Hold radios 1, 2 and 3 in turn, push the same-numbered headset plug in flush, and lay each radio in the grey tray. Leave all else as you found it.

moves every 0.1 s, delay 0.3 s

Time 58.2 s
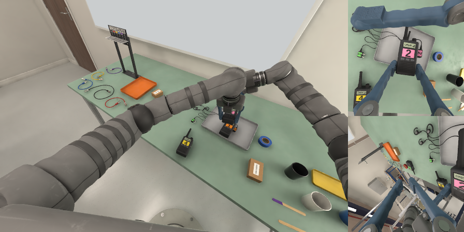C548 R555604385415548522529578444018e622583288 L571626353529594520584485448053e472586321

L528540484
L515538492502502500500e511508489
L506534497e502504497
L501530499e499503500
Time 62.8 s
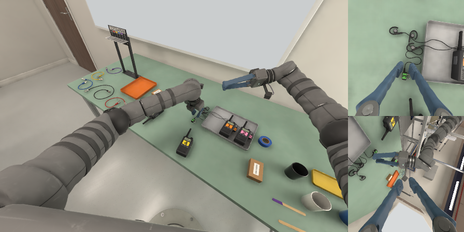C548 R561597382405530505472419449018e616577296 L536651385524593529576500435016e448593323

hold
L500504500500500499500
L500508501
L500512501
L500513501
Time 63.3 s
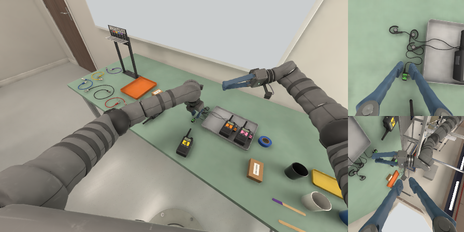C548 R561596383405530505472419449018e616577296 L535652385524593529576501435016e448593323

L500512500
L500510500
hold
hold
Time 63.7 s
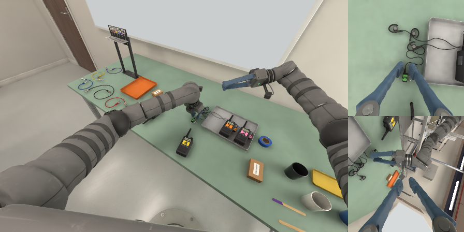C548 R561596382405530505472419449018e616577296 L535655385525593529576500435016e449595322

hold
L500503500499500500492
L500503500499500500492
L500503499499500500492
hold
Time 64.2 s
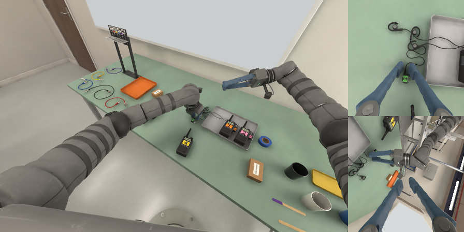C548 R561596383405530505472419449018e616577296 L535657386525592529576500435016e449596322

hold
L501502499500500500493
hold
hold
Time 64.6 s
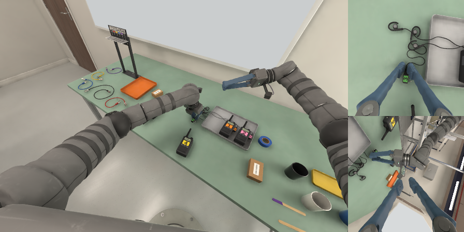C548 R561596383405530505472419449018e616577296 L535657386525593528576500435007e449596322

hold
hold
hold
hold
hold
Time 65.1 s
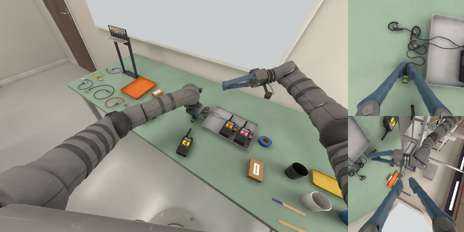C548 R561596383405530505472419449018e616577296 L535657386524593529576500435003e449596322

hold
L500494499
L500486499500501500500
R499501500 L499473499502507502500
R497502500 L497466498503514504500
R493504501 L496466498505525508500
R489507502 L496471497507535511500
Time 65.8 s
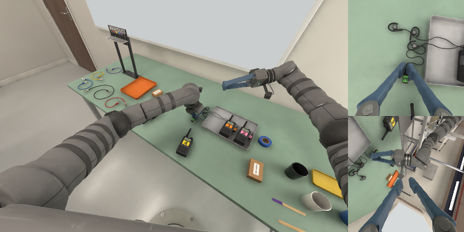C548 R561597382405530505472419449018e616577296 L535655385525593528576500435003e449595322

R487509503 L497477497508542513500
R485510504 L497481496509544513500
R484510504 L496484497509545513500
R484511504 L496485497509546513500
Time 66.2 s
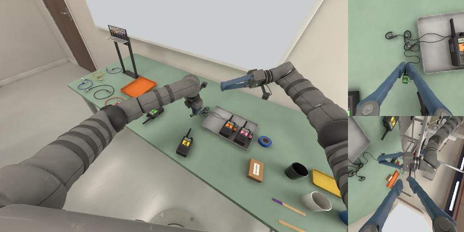C548 R559598383405530505472419449018e616578296 L534644384525593527553511416003e446590325

R484512504 L496486497509546513500
R483512504 L497487497509547513500
R483512504 L496488497509547512500
R483512505 L496488497509547512500
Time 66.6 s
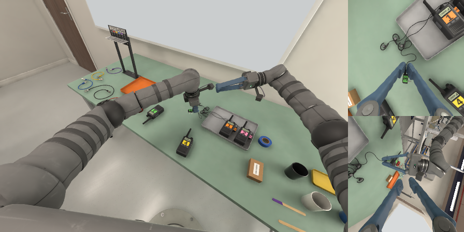C548 R554601384405530505472419449018e613580297 L533639383524594525503525403003e445586326

R484512504 L496488497509547511500
R483511504 L497488497509547511500
R484511504 L497488496509547511500
R484510504 L496487496509547511500
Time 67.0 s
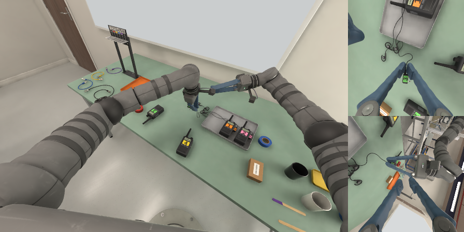C548 R548605386405530505472419449018e610582298 L532635382523595522451531419003e444583327

R484510503 L496486496509547510500
R484509503 L495486497508547510500
R485508502 L496484496508545509500
R486507502 L495483496507542509500
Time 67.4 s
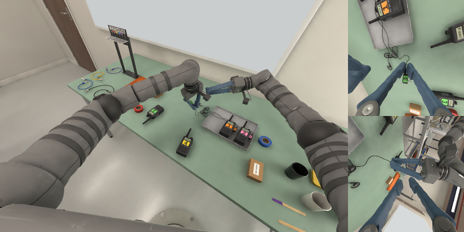C548 R543609387405530505472419449018e607584300 L531631381522595520413529459002e444581328

R489505501 L495483496506534507500
R492503501 L496484497504526505500
L497487498503516503500
L498490498
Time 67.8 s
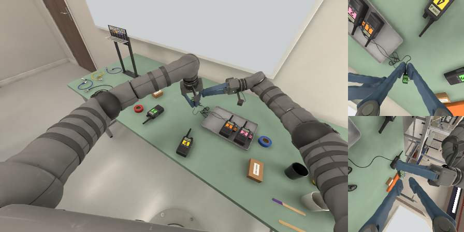C548 R538612388405530505472419449018e604585301 L529626380522596517403521508002e443579329

R499501500 L498494499
L499497499500501500500
hold
hold
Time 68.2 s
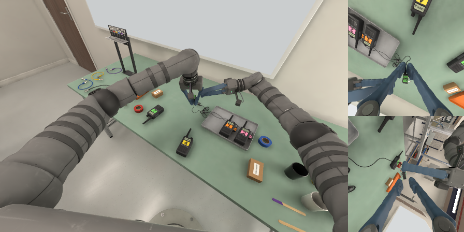C548 R537612388405530505472419449018e603586301 L528621379521596516405517527002e442576329

hold
R495501500500499499500
R490503500500498498500
R484505501
R481506501
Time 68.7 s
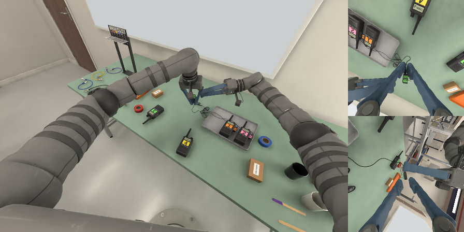C548 R536612388405530505472419449018e603586301 L528621379522596516405517527002e442576330

R483506501
R486505500
R491503500
hold
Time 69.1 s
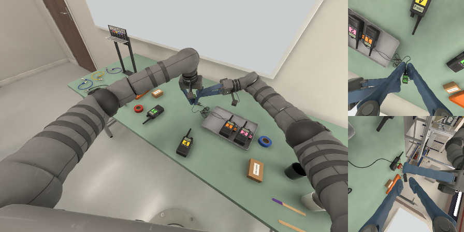C548 R532614388405532504471419449018e601586303 L528621379522596516405517527002e442576330

hold
R500500500500500500481
R499500500
hold
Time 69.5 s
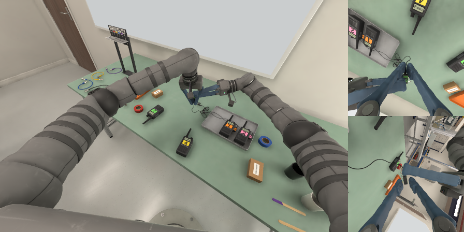C548 R529615388405532504471419449018e599587303 L528621379522596516405517527002e442576330

hold
hold
hold
hold
hold
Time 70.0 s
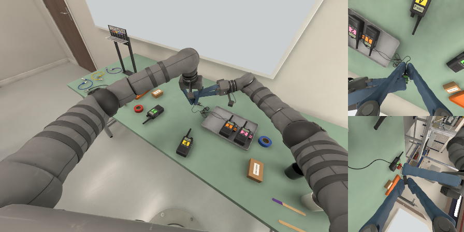C548 R528615388405532504471419449008e599587303 L528621379522596516405517527002e442576330

L500500500500500500513
hold
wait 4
L499497498
L496493493
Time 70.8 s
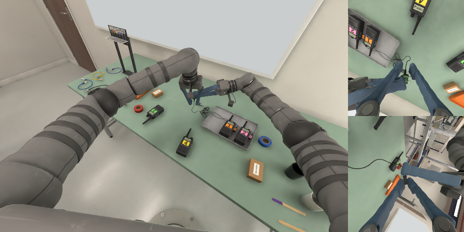C548 R528615388405532504471419449008e599587303 L528621379522596516405517527019e442576330

L487485486
L475477480
R503501499505500499500 L460476484500502502540
R508502499513500497500 L447483495498506504540
R515504498524500494500 L443494507497509507540
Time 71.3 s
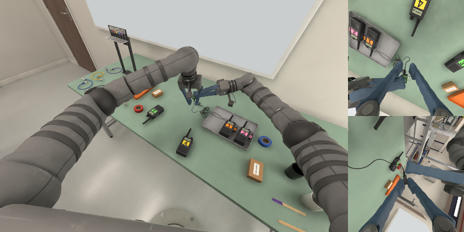C548 R528615388405532504471419449008e599587303 L526618376522596516405517527019e440575330

R520506498533500491500 L449502515495510508540
R524506498540500488500e536518467 L458507517495511509531
R527507497543500486500 L467510518495510508500
R527506497543499484500 L471512517496510508500
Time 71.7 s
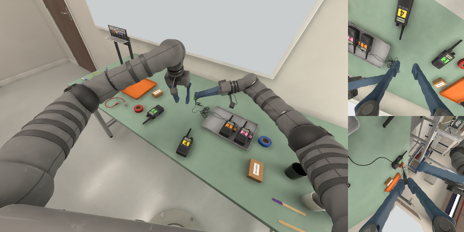C548 R531616388407535509468430436008e603588300 L510613375518597514407513533051e427572329

R528506497542498482500 L474512517496510507500
R528506497541497480500 L476513517496510507500
R528506497540497478500 L478514517496509507500
R528506497539496476500 L479514517496509506500
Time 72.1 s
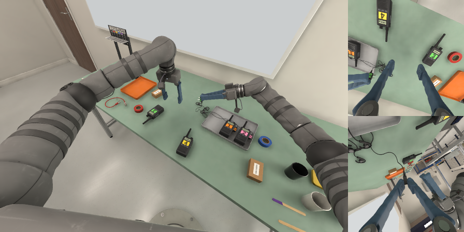C548 R540618387413541527460473413008e615594289 L499616381511599507410507543068e425571329

R528505497538496474500 L480515516496508506500
R527506497537495473500 L481516516497508506500
R528506497535495471500 L481517516497508505500
R528506497534495469500 L482518516497508505500
